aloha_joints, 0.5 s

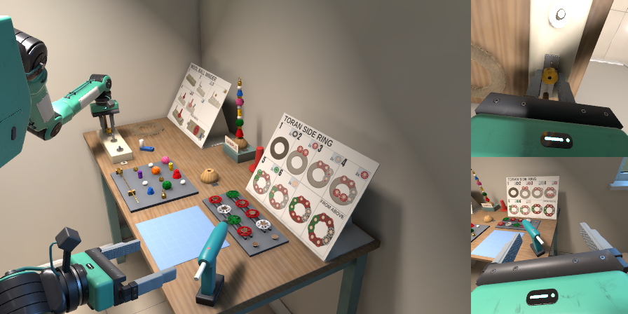R joints -10 24 -6 130 -118 43 -41, 493 -143 265, 68 71 -19, 73 -67 13, 110. L joints -26 35 84 65 29 -96 42, -12 868 62, 1 1 -100, -85 -53 -1, 28. Torso joints 750. Base. Camera 693 -655 742, -8 88 -46, 100 9 0
[-0.447, 0.614, 1.466, 1.142, 0.513, -1.675, 0.727, 0.26, -0.167, 0.425, -0.106, 2.265, -2.056, 0.743, -0.719, 1.00, 0.750, 0.000, 0.000, 0.000]

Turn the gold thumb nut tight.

[-0.569, 0.622, 1.374, 1.151, 0.677, -1.624, 0.127, 0.19, -0.168, 0.426, -0.105, 2.266, -2.053, 0.742, -0.720, 1.00, 0.750, 0.000, 0.000, 0.000]
